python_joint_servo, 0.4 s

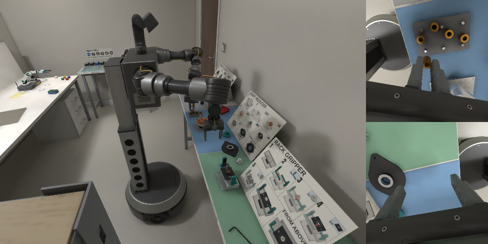R joints 100 42 -124 123 -63 -8 -105, 421 -295 117, 0 0 -100, -100 -3 0, 81. L joints 87 19 -116 125 -69 -18 82, 365 149 72, 0 0 -100, 93 -37 0, 15. Torso joints 792. Base. Camera 167 -1154 818, 8 83 -55, 99 -12 -4
right.servo_j([1.745, 0.733, -2.168, 2.140, -1.092, -0.140, -1.833])
right.gripper.move(0.081)
left.servo_j([1.513, 0.325, -2.026, 2.185, -1.205, -0.315, 1.439])
left.gripper.move(0.015)
torso.move(0.792)
base.move(0.000, 0.000, 0.000)

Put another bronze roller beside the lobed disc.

right.servo_j([1.744, 0.732, -2.168, 2.139, -1.091, -0.141, -1.833])
left.servo_j([1.609, 0.143, -1.944, 1.995, -1.220, -0.112, 1.448])
left.gripper.move(0.000)
